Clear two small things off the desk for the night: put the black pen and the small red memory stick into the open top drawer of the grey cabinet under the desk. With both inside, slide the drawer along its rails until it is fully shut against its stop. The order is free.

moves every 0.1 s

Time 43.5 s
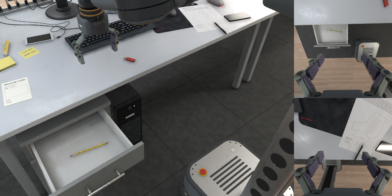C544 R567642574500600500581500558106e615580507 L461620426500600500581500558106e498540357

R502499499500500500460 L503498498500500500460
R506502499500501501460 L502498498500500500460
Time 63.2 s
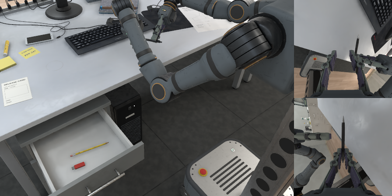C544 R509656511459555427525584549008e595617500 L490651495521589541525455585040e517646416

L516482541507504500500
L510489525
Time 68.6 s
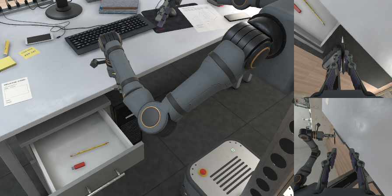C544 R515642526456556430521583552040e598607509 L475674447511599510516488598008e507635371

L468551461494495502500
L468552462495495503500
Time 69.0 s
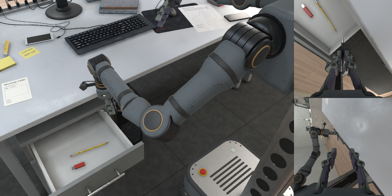C544 R515642526456556430521583552040e598607509 L463694433510600503510496599008e509636368

L470554464498494504500
L470555464498495505500
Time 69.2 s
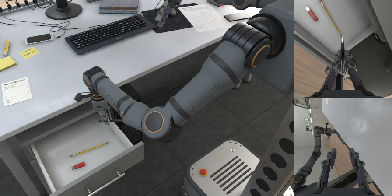C544 R515642526456556430521583552040e598607509 L457703427508600502506498600008e510637368

L472556465498495505500
L475558467498495505500
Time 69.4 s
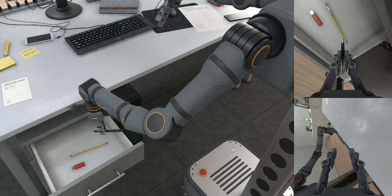C544 R515642526455556430521583552040e598607509 L452712421506600501503499600008e511640370

L480557471499494505500
L485554477499495505500
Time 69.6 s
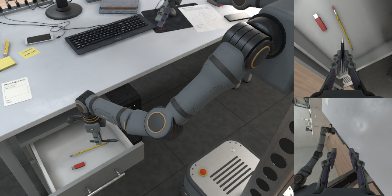C544 R515642526455556430522583552040e598607509 L448722415504600501500499600008e512642374

L490545484500496505500
L495534490500497504500
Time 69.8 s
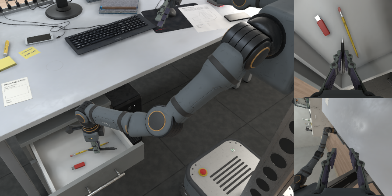C544 R515642526455556430522583552040e598607509 L446731412502600500497500600008e513644378

L499522495500498503520
L501511499
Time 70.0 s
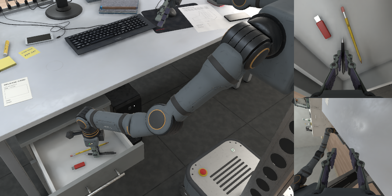C544 R515642526456556430522583552040e598607509 L445736411501600500496500600008e513645380

hold
hold
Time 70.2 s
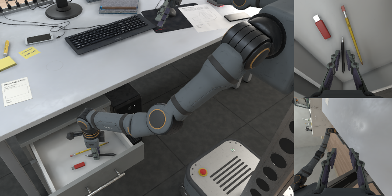C544 R515642526455556430521583552040e598607509 L445736411500600500496500600025e513645381

hold
hold
hold
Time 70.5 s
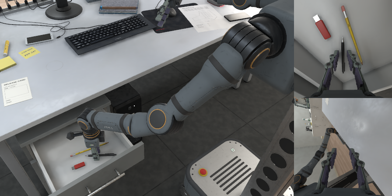C544 R515642526456556430521583552040e598607509 L445736411500600500496500600027e513645380

hold
L501495500498500503500
L502487499497500506500
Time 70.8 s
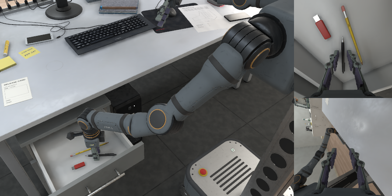C544 R515642526456556430521583552040e598607509 L445736411499600500496500600027e514645380

L504476497494501511500
L507465495492502515472
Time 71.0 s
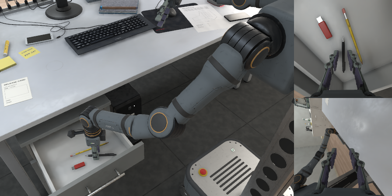C544 R515642526456556430521583552040e598607509 L445733410494600497496503600028e515645375

L512458491491502518500
L515455488490502520500
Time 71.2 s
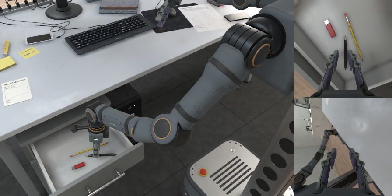C544 R515642526456555430521583552040e598607509 L447727409484598492496508600028e517644367

L520457484490502521500
L524460480489502522500
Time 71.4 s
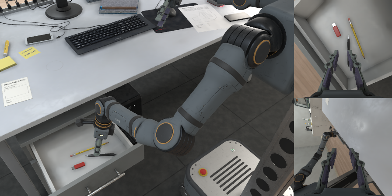C544 R515642526456555430521583552040e598607509 L449722407475596488496512599028e518639358

L529466473489503522500
L533472466489503522500
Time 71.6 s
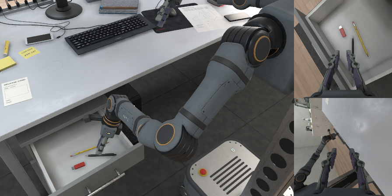C544 R515642526456555430521583552040e598607509 L452715404462591482496517598021e518632350

L538480458489503522500
L540489451491504522500e496455475
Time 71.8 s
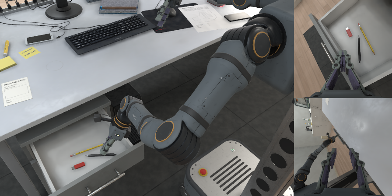C544 R515642526456555430521583552040e598607509 L458711398451584478495523597000e517623344

L535503447496507520500e500462479
L525516448503510517500e509474480
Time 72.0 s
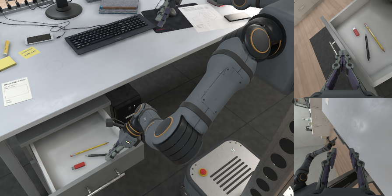C544 R515642526456555430521583552040e598607509 L465710388437574475494527596000e517616341

L510528455509513511500e518488481
L498533465513516506500
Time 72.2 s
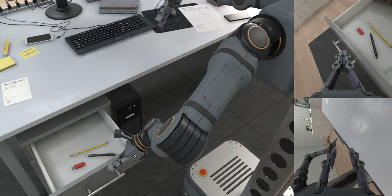C544 R515642526456555430521583552040e598608509 L468713381431570480497524597000e519613337

L489533478515518502500
L485528490516518499500
